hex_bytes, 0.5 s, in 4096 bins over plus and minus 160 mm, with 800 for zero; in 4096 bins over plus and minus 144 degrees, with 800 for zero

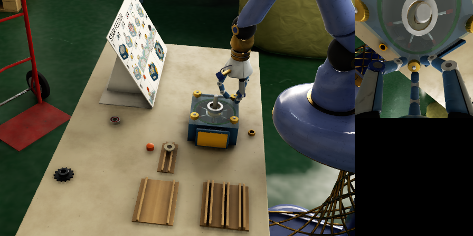R 226 883 1269, 0 100 0, -24 0 97, 32, tips 0 -23 145, 22 10 145, -20 15 146. Base. Camera 980, 3 61 79, 100 -4 0

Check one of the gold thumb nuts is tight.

8C25E85D08028035DDBFB8007F28098028118057F47F8802800800800
